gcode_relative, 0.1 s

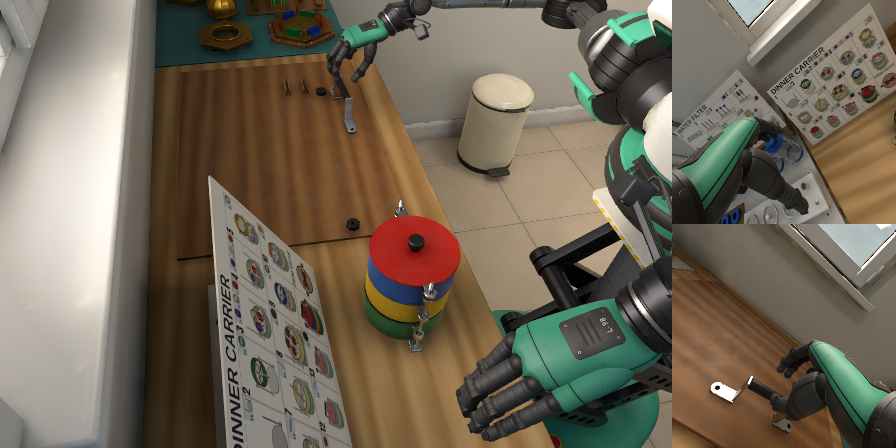R 503 -538 112, 32 4 -95, 94 7 32, 32, tips 15 24 124, 24 71 125, 6 71 125, -10 41 66, -22 39 60. L 505 333 316, 0 0 -100, -100 0 0, 96, tips 15 12 123, 21 -106 124, 4 -106 125, -13 -107 122, -28 -104 102. Base. Camera 738 527 802, -14 -66 -74, -98 18 2

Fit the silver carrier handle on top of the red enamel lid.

T1 G91 G1 X0.0 Y0.0 Z0.0 A0.0 B0.0 C0.0 S32.6
